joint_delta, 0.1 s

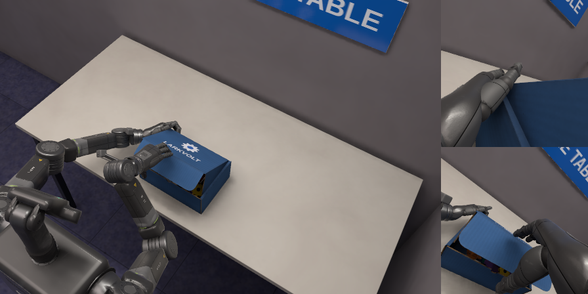R joints 49 -12 -42 112 -17 -114 35, 474 40 1047, 29 -1 -96, 96 -2 29, 93, tips 15 -8 124, 21 98 127, 4 104 125, -12 102 122, -28 101 104. L joints 67 27 -89 44 21 31 118, 692 109 881, 15 -93 -34, -96 -6 -27, 0, tips 65 -95 80, 23 -80 105, 4 -84 111, -13 -78 106, -32 -69 91. Torso joints 283. Base. Camera -141 -565 2297, 52 29 -81, 54 -84 4

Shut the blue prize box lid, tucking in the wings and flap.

R535519499469553513526491t500511502i500501500m500498501r500497500l500498501 L499500502501501499497500t500500501i500500500m500500500r500500500l500500500 B500500500
